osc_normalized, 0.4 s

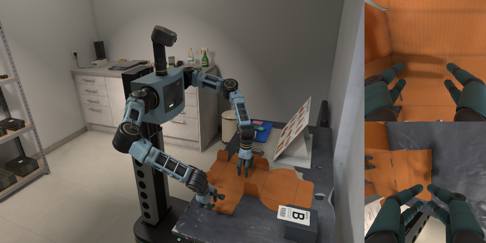R 450 -311 61, 0 51 -86, 0 -86 -51, 6, tips 19 -11 131, 19 11 131, -19 11 131, -19 -11 132. L 508 25 31, 0 1 -100, 0 -100 -1, 78, tips 19 47 131, 19 -48 131, -19 -47 131, -19 47 131. Base. Camera 829 -1134 856, -47 78 -41, 87 48 -7

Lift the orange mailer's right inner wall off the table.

[0.013, 0.021, -0.186, 0.001, 0.001, 0.014, 0.89, 0.000, 0.000, 0.000, 0.000, 0.000, 0.000, 0.000, 0.000, 0.000, 0.000, 0.000, 0.000, 0.001, -0.001, -0.065, 0.000, 0.000, 0.000, -0.41, 0.000, 0.000, 0.000, 0.000, 0.000, 0.000, 0.000, 0.000, 0.000, 0.000, 0.000, 0.000, 0.000, 0.000, 0.000]
